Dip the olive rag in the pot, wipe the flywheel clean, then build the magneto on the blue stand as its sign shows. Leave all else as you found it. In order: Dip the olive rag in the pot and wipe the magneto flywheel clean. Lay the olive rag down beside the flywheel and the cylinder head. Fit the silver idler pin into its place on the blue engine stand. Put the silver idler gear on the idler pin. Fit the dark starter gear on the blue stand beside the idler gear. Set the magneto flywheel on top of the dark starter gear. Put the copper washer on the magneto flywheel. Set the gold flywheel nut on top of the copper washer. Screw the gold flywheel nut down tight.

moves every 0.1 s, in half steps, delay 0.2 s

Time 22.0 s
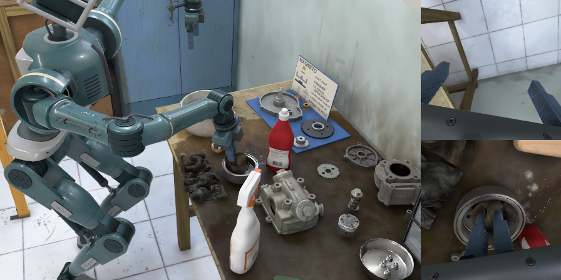C538 R517737530519598505537489592009e449676482 L485712682500600500516500599110e416663712

R549502459
R564500486
R562500520
R549500543
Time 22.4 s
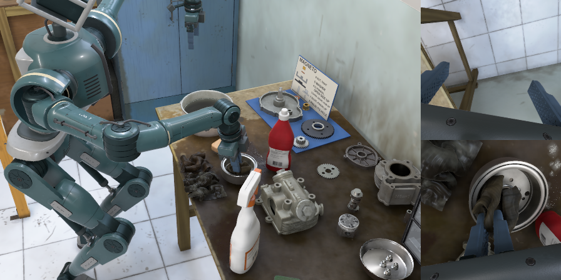C538 R523737519517598505537488592009e447678479 L485712682500600500516500599110e416663712

R521500559
R491500564
R461500551
R443500527
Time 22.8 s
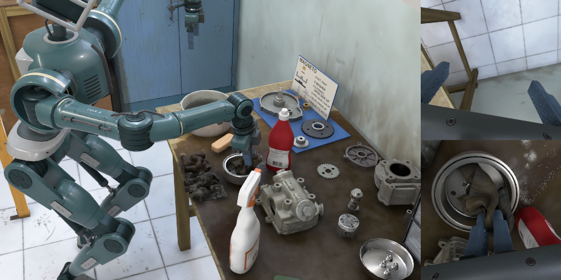C538 R530737529518598505537489592009e454678490 L485712682500600500516500599110e416663712

R439500494
R445500468503500499500
R468500447
R496502435
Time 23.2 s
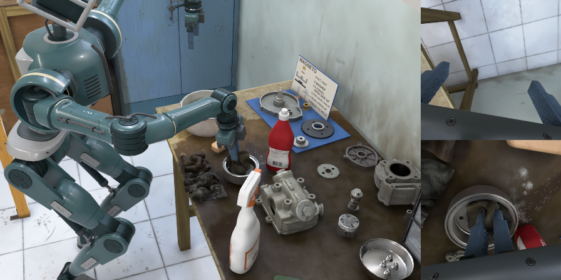C538 R519737532519598505537488592009e451677484 L485712682500600500516500599110e416663712

R529502443501500503500
R553502461
R564502493
R560500524
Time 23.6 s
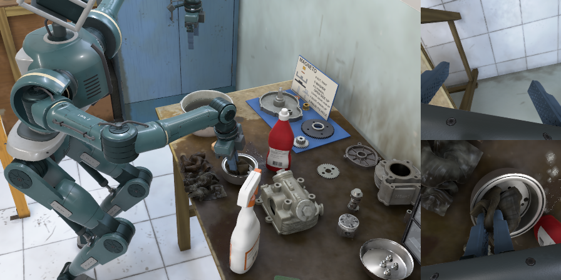C538 R520737520518598505537488592009e446678477 L485712682500600500516500599110e416663712

R541498549
R517500563
R485500561e506492513
R457500547e494484487
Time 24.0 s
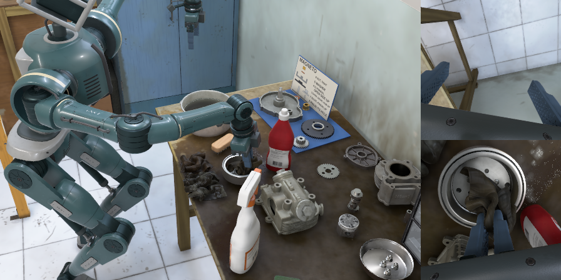C538 R531737526518598505537489592009e453679488 L485712682500600500516500599110e416663712

R439500518e479486460
R436502491e468496444
R450498462
R471502442
